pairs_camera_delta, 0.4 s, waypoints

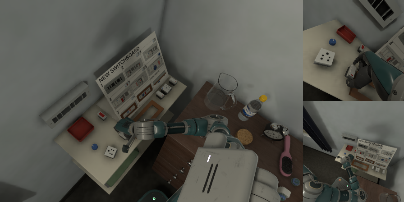R -138 165 1019, -10 49 87, -81 -55 22, 36, tips 15 12 124, 15 81 125, 6 44 74, -10 40 66, -22 39 60. Base. Camera 1011, 11 -50 -86

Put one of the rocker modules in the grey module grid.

position x=-2 y=-1 z=+1 rotation rx=-0.1 ry=+0.2 rz=+0.4 grip=-24 thumb thumb_x=+0 thumb_y=+14 thumb_z=+0 index index_x=+0 index_y=-14 index_z=+0 middle middle_x=+0 middle_y=+0 middle_z=-1 ring ring_x=+0 ring_y=+0 ring_z=-1 little little_x=+1 little_y=+0 little_z=-1 | base forward=+0 left=+0 turn_left=+0.0
